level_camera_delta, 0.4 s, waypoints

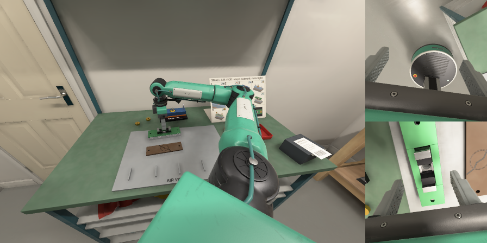R -108 411 551, 1 100 0, 20 -1 -98, 72. L -633 183 60, 0 100 0, 53 0 85, 110. Base. Head -58 36. Camera 509, 0 59 81, 100 0 0

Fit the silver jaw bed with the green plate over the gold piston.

R500574500 L500500500500500500500 B500500500
